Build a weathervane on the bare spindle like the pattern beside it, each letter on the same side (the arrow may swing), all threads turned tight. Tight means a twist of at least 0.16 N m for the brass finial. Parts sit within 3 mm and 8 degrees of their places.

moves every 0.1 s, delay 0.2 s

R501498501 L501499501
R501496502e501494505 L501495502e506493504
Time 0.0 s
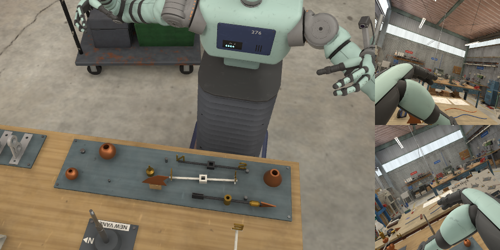C553 R437653462564524427428486432081t513490603i518589604m503590605e434706553 L575633383405529486499542591081t513510603i518411604m503411605e652694424

R501489503e503482513 L501488503e516478513
R502481504499500500500e504471517 L502480505499500500500e521465519
R502475504e502465516 L502474505e519459520
R501472503e500462513 L502472503e515457518
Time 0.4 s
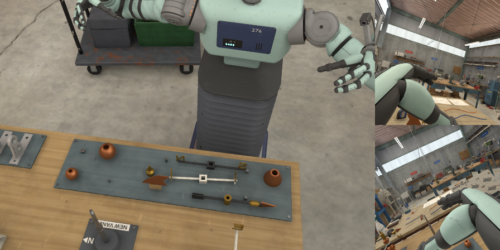C553 R437650462564524427428486432081t513490603i518589604m503590605e434702555 L575629384405529486499542591081t513510603i518411604m503411605e656689426

R500474501e499465511 L501474500e510462515
R500478499e500469508 L500478499e507468512
R500478499e499470507 L500478499e506469511
R500478500e499472507 L500479500e505470510
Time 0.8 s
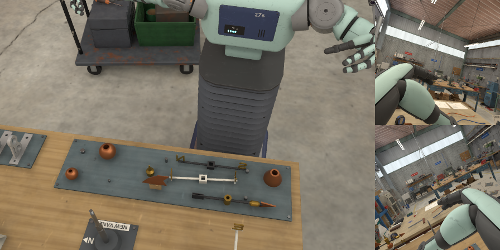C553 R438638463564524427428485432081t513490603i518589604m503590605e435686562 L575618385405529486499543590081t513510603i518411604m503411605e663671434

R500480500e499474506 L501481500e504472509
R501481500e499474505 L501482500e504473509
R501485500e500477506 L501485499e504475509
R500492499e501484505 L501492499e504481508
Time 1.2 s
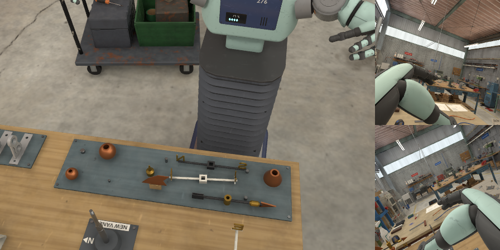C553 R437629462564524427428486432081t513490603i518589604m503590605e434674564 L575609384405529486499543590081t513510603i518411604m503411605e665657438

L500499499501500500500e503491505
R501499500501500500500
hold
hold
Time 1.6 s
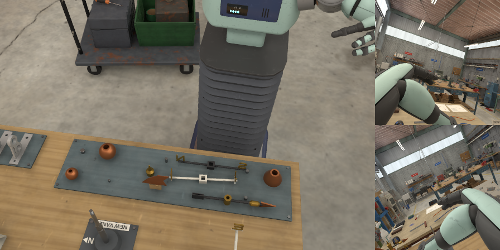C553 R437627462564524427428486432081t513490603i518589604m503590605e435667566 L575607383405529486499542591081t513510603i518411604m503411605e666649442

R500497502
B504498501
B514493503
B528487507
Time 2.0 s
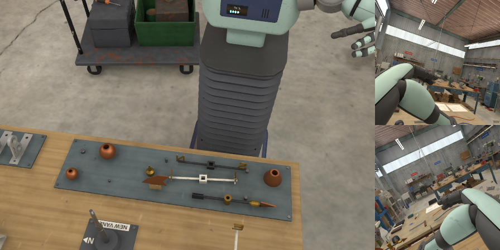C553 R437627461564525427428486432081t513490603i518589604m503590605e435666566 L575607383405529486499542591081t513510603i518411604m503411605e666649442

B540482510
B547478511
B551476512
B550477512
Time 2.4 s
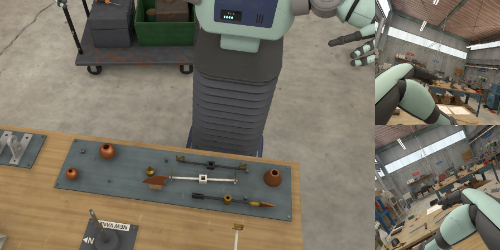C553 R430626448566525429430486430081t513490603i518589604m503590605e426666554 L570607373406529483497542591081t513510603i518411604m503411605e660649434

B544480511
B534484508
B522490505
hold
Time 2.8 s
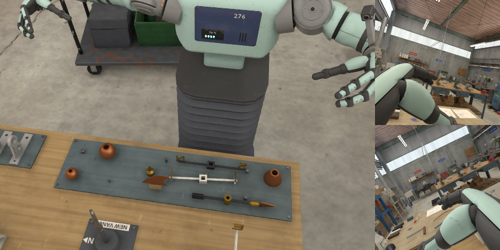C553 R417628423568525431432487428081t513490603i518589604m503590605e411666531 L559607353406529481494542591081t513510603i518411604m503411605e649649419

hold
hold
hold
R498501496500500500500
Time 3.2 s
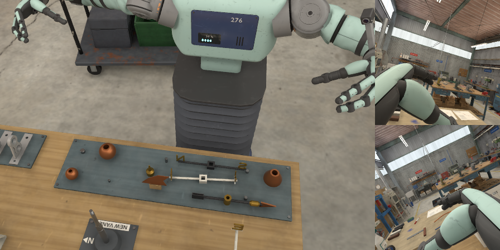C553 R417627421569524432433486427081t513490603i518589604m503590605e407667525 L559607352406529480493542590081t513510603i518411604m503411605e647649416

hold
hold
hold
hold
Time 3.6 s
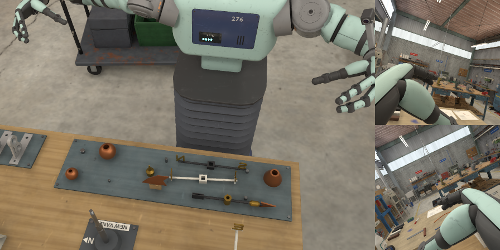C553 R416627420569525432433486427081t513490603i518589604m503590605e407667525 L558607351406529480494542591081t513510603i518411604m503411605e646649415

R502498503 L502498503
hold
Ri501500500m501500500
Ri502500500 L500499500
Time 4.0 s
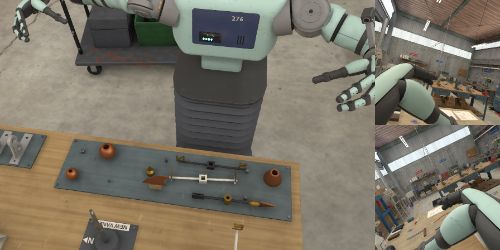C553 R417627421569524431433486427081t513490603i518589604m503590605e407667525 L559607351406529480494542590081t513510603i518411604m503411605e647649415

Rm502500500
hold
hold
hold
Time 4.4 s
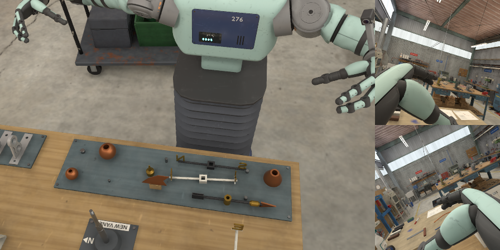C553 R416627420569524432433486427081t513490603i520589604m505590605e407667525 L559607351406529480494542591081t513510603i518411604m503411605e646649415

hold
hold
R499500500
R497503498499500499500
R494507495499500497500e499512492
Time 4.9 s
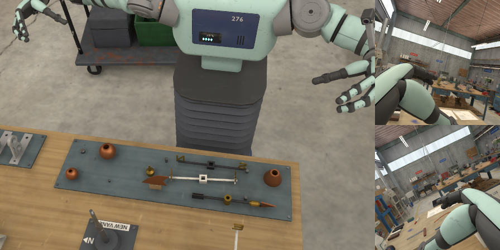C553 R416627420569524432433486427081t513490603i520589604m505590605e407667525 L559607351406529480494542591081t513510603i518411604m503411605e646649415

R491512492499500495500e499517488
R490517487498499494500e500522486
R492522482498498493500e501528481
R495527475498497492500e501530474
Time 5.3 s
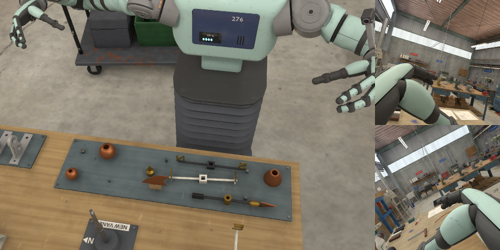C553 R414631418570521431432488427081t513490603i520589604m505590605e407671522 L559607351406529480494542591081t513510603i518411604m503411605e646649415

R501531468498496492500e502532468
R511535460499494493500e503533461
R524537452499491493500e506533453
R538537445500488494500e508530447
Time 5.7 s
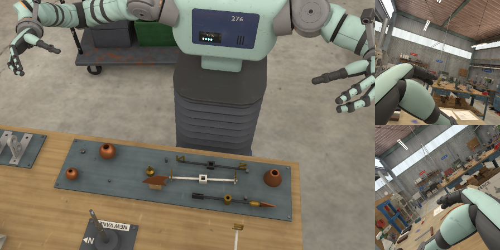C553 R412643406575509435435493424081t513490603i520589604m506590605e407685511 L559607351406529480494542591081t513510603i518411604m503411605e646649415

R554538441502485495500e511526441
R572538440503482497500e516522437
R590534443503480501500e519516433
R607529451503478505500
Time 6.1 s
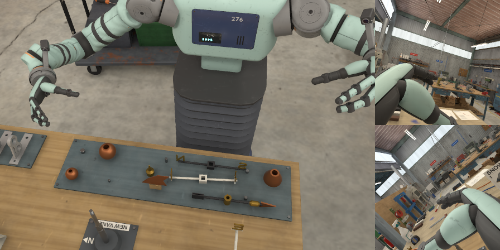C553 R428660383586501450450499414081t513490603i520589604m506590605e411699487 L559607351407529480493542591081t513510603i518411604m503411605e647649415

R619525462501475509500
R626520477499474514500e530492431
R628519493497474518500e530484435
R623521508495474520500e533479439
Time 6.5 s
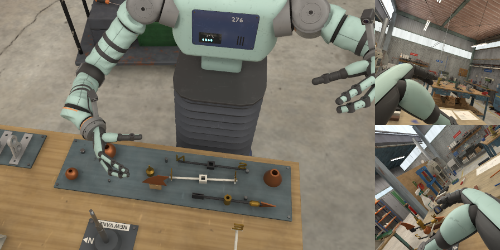C553 R474674361598507482482500402081t513490603i520589604m506590605e422704457 L559607351407529480493542591081t513510603i518411604m503411605e647649415

R611525519493474523500e535475444
R597529527490476525500e535471450
R580532532488478525500e534469458
R562534532487480524500e532468465
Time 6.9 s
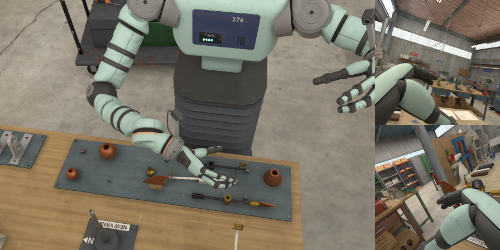C553 R527685363591536520523494403081t513490603i520589604m506590605e436696430 L559607351406529480493542591081t513510603i518411604m503411605e647649415

R546534529487482523500e530469471
R532533524487484522500e528472477
R520529518488487519500e524475482
R512524513489489516500e519478487
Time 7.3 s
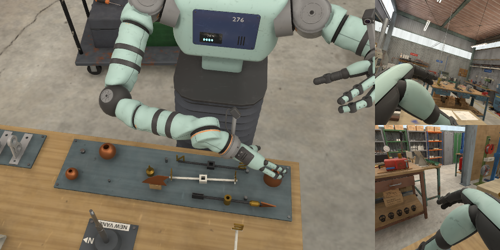C553 R556702376563570534555491417081t513490603i520589604m506590605e450683415 L559607351406529480493542591081t513510603i518411604m503411605e647649415

R506519509491492513500e516483491
R502512505493495509500e511488494
R501505503496497505500e506494497
R500501502e503498499
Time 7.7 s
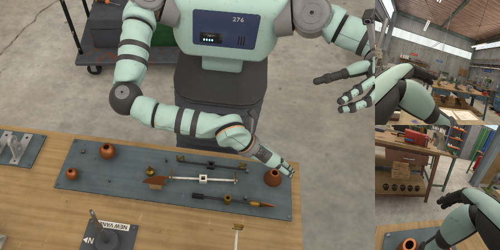C553 R562715382537588530570495429081t513490603i520589604m506590605e459673409 L559607351406529480493542591081t513510603i518411604m503411605e647649415

hold
hold
hold
hold
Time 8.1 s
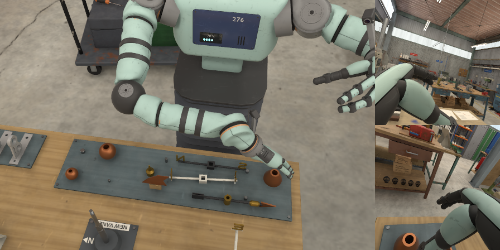C553 R562717382532591527572495431081t513490603i520589604m506590605e461672408 L559607351406529480493542591081t513510603i518411604m503411605e647649415

hold
R498497502
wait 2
R499498502
hold
Rt500501500i500496501m500498500
R499506501t500504501i500492501m500495500
R499516501t500505501
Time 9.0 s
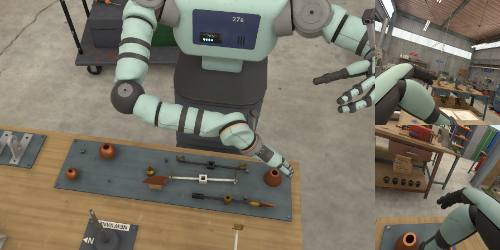C553 R562716382532591527572495431081t513490603i520589604m506590605e460671408 L559607351406529480493542591081t513510603i518411604m503411605e647649415

R499526501t500508501i500495500m500495500
R499533502m500495500
R500529502m500495500
R499521501t500506501i500496500
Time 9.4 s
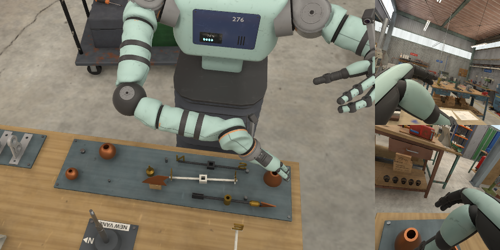C553 R562723382532591528572496431075t513495604i520581605m505585605e461676409 L559607351406529480493542591081t513510603i518411604m503411605e647649415

R499511501t500501500i501500500m500499500
Rt500499500i500501500m500499500
Ri500502500
hold
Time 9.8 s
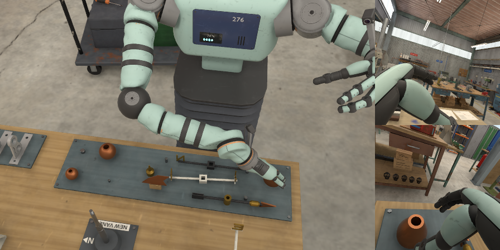C553 R562734382532591528572495431065t513501605i520578605m505580605e463682412 L559607351406529480493542591081t513510603i518411604m503411605e647649415

hold
R502505505
R506514510
R508519511
R508520510
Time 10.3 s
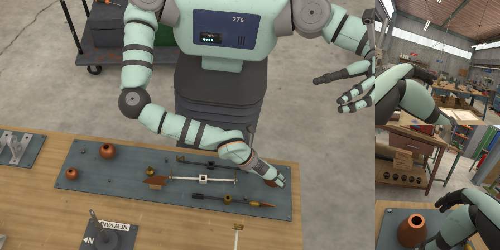C553 R562735383532591528572495431068t513499605i520580605m505580605e463683412 L559607351406529480493542591081t513510603i518411604m503411605e647649415

R506517507
R504512505
R502505504
R500501502
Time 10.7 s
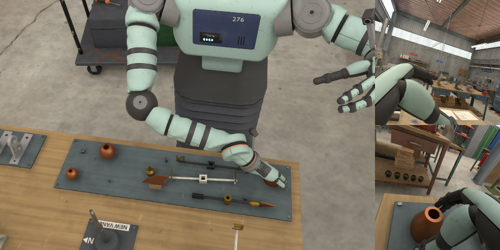C553 R566744387532591528572496431068t513499605i520580605m505580605e467688415 L559607351406529480493542591081t513510603i518411604m503411605e647649415

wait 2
Ri500498500m500498500
Rt500504500i500495500m500495500
hold
Ri500495500m500495500
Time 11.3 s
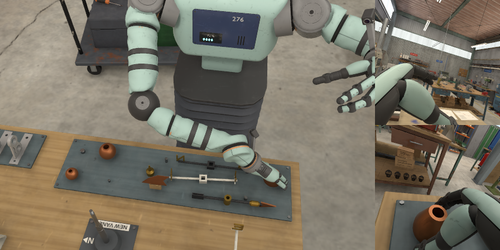C553 R567745387532591528572496431068t513498605i520579605m506579605e468689416 L559607351406529480494542591081t513510603i518411604m503411605e647649415

Rt500505500i500495500m500495500
Rt500505500i500495500m499495500
Rt499506500i500495500m499495500
Rt499506500i500495500m499495500
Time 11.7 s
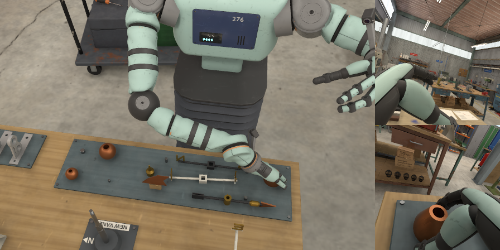C553 R567745387532591528572495431061t514500604i520571605m506575605e468689416 L559607351406529480493542591081t513510603i518411604m503411605e647649415

Rt499506500i500495500
Rt499506500i500495500m500495500
Rt499506500i500501500
Rt499501500m500495501
Rm499495501
hold
Rt499507500i500497500m499498500
Rt500513500i500495500m499496500
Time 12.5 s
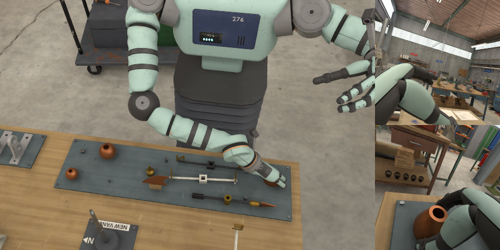C553 R567745387533591527572495431053t514504604i520568605m506571605e468689416 L559607351406529480494542591081t513510603i518411604m503411605e647649415

Rt500519499i500492499m499493499
Rt500517499
Rt500516499i499492499m499491499
hold
Ri499492499
hold
R498493502
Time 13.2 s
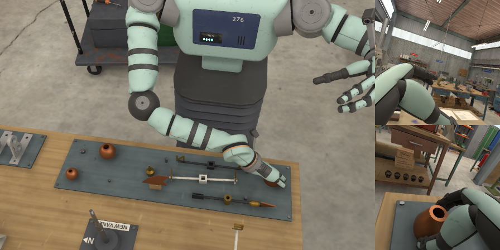C553 R567745387533591527572495431050t514507605i520567605m506571605e468689416 L559607351406529480493542591081t513510603i518411604m503411605e647649415

R498483501
R499471501
R499464502
R499455501
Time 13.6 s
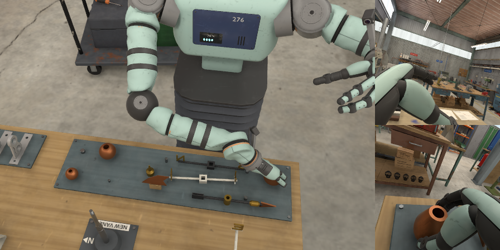C553 R567740387532591527572495431049t513507605i520566605m505570605e467688415 L559607351406529480493542591081t513510603i518411604m503411605e647649415

R500447501
R500444501e495466485
R499443502
R499443501
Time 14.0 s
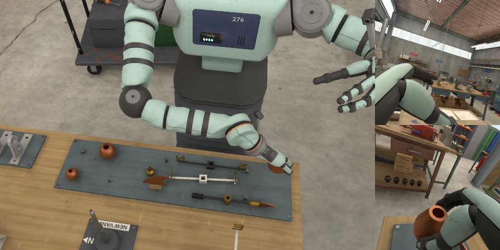C553 R567720387532591527572495431049t513507605i520566605m505570605e464679410 L559607351406529480494542591081t513510603i518411604m503411605e647649415

R499444501
R499444501
R498444501
R489447497500502500500
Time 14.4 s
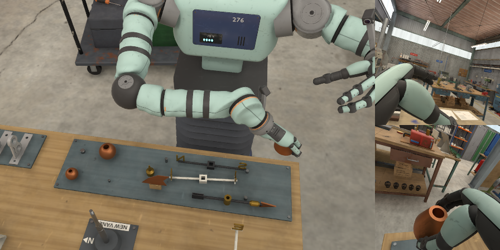C553 R567696387532591527572495431049t513507605i520566605m505570605e463663405 L559607351406529480493542591081t513510603i518411604m503411605e647649415

R477453493500505500500
R464467488500507499500
R454482483500509499500
R449493481501511500500
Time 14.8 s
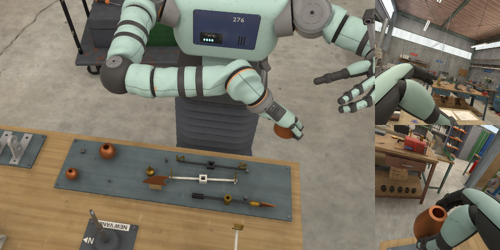C553 R560675385534591525568495427049t513507605i520566605m505570605e458647404 L559607351406529480493542591081t513510603i518411604m503411605e647649415

R448498481501511500500
R448500480500511501500
R448500480500511501500
R448499481500511500500
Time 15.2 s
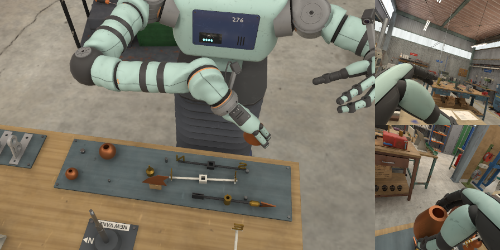C553 R538672376538590520556495417049t513507605i520566605m505570605e441645409 L559607351406529480494542591081t513510603i518411604m503411605e647649415

R448499481500511500500
R448499481500511501500t501516498i499492499m501491498
R448499481500511501500
R448499481500511500500
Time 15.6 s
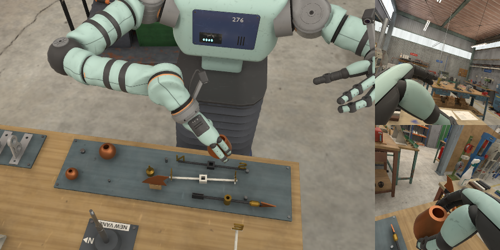C553 R516672367541590514541495409049t513507605i520566605m505570605e425645417 L559607351406529480494542591081t513510603i518411604m503411605e647649415

R449499481500511500500
R449499481500511501500
R449498481500511501500
R449498481500511500500
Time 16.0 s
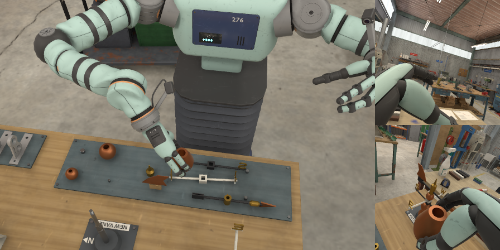C553 R493672358542590507525495403049t513507604i520566605m506570605e415645426 L559607351406529480494542591081t513510603i518411604m503411605e647649415

R450498481499511500500
R449499481499511500500
R449499481500511501500
R450501481500512501500
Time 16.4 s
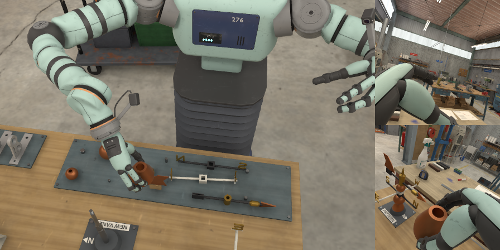C553 R470672348543590499509495400049t513507604i520566605m506570605e409644433 L559607351406529480494542591081t513510603i518411604m503411605e647649415

R451504481500513500500
R459514485500513500500
R470527489499513501500
R483531494499510501500
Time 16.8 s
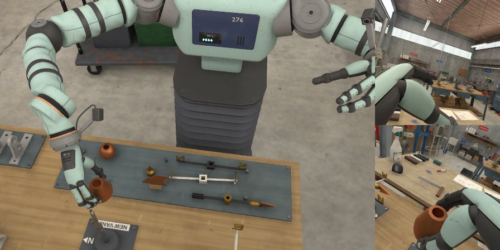C553 R448674339542590492490496401049t513507604i520566605m506570605e407645436 L559607351406529480494542591081t513510603i518411604m503411605e647649415

R494526499500507500500
R499515501500504500500
hold
hold
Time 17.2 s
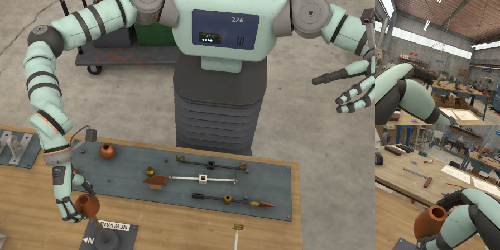C553 R441687337541590487477496403049t513507604i520566605m506570605e407650437 L559607351406529480494542591081t513510603i518411604m503411605e647649415

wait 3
R501498501
hold
R501498501
Rt502517498i498493499m500492498
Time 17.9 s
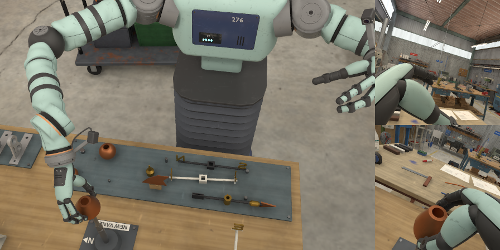C553 R441687337540590486477496403049t513507604i520566605m506570605e407651437 L559607351406529480494542591081t513510603i518411604m503411605e647649415

hold
hold
R501506502498500498500
R502514503496500496500
R501518503497500497500
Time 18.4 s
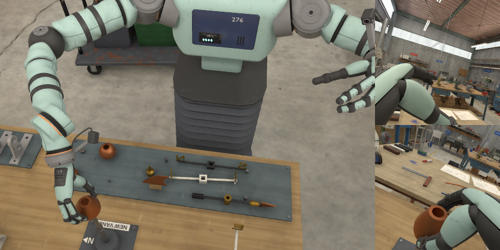C553 R442687337540590486477496403049t514507604i519566605m506570605e407651437 L559607351406529480494542591081t513510603i518411604m503411605e647649415

R500521502
R500528501
R500535501t500516499
R500534501
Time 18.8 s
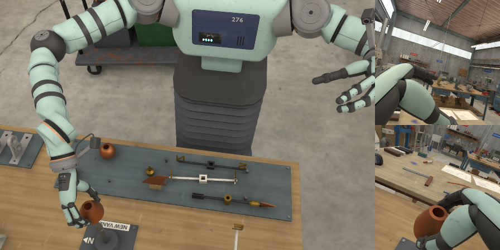C553 R442696337544588483476493403049t515507604i518566605m506570605e406656438 L559607351406529480494542591081t513510603i518411604m503411605e647649415

R501529501
R500523502t499515498i501492499m499493499
R500520502t499510498i501493499m499493500e504509498
R500520501t498497501i502502501m500501502e505508497
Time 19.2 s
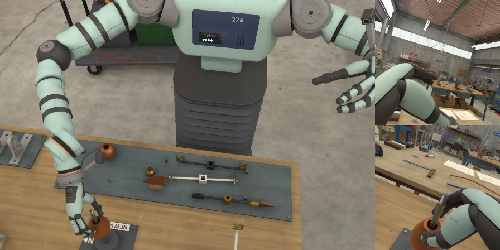C553 R442711337544588483477493403030t515519604i518560604m506563603e408664438 L559607351406529480494542591081t513510603i518411604m503411605e647649415

R500513501t499498502i501499502m500498502
Rt499498501i501499501m500498501
Rt500503500i500496500m500496500
R500498501t500504500i500494500m500495500
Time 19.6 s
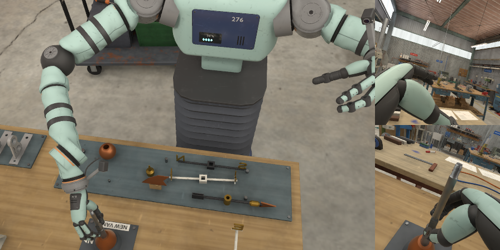C553 R442719337544588483476493403024t513523604i520558605m505561605e409667437 L559607351406529480494542591081t513510603i518411604m503411605e647649415

Rm500495500
Rt500503500i500495500m500495500
Rt500504500i500494500m500495500
Rt500499500i500494500m500495500
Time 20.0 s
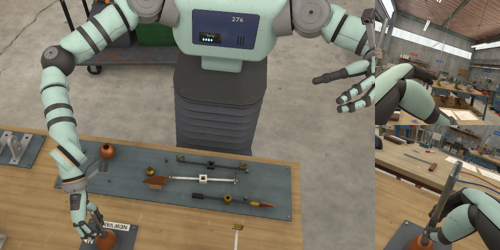C553 R442719337544588483476493403016t513526604i520552606m505555605e409667437 L559607351406529480494542591081t513510603i518411604m503411605e647649415

Ri500494500m500495500
Rt500498500i500505499m500504500
R501499502500499500500t500493500i500513499m500512500
R501498502t500487500i500519498m500518499
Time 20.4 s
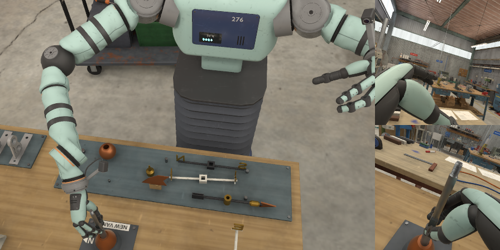C553 R442719337544588483476493403011t513525605i520548606m505549605e409667437 L559607351406529480494542591081t513510603i518411604m503411605e647649415

R500497501500499500500t500484500i499521499m500518500
Rt500482500i499519500m500517500
R500498501500498500500t500482499i500517500m500516500
R499496502t500488500
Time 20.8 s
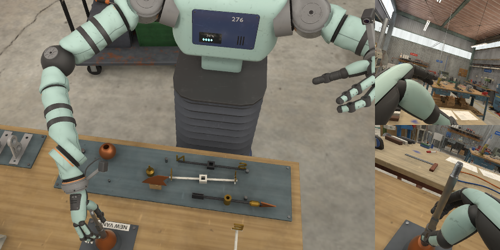C553 R442719337544588484478493403038t513515605i520565605m505565605e409667437 L559607351406529480494542591081t513510603i518411604m503411605e647649415

R494486504t500493500i500505500
R488475507
R483467511m500501500
R481467518
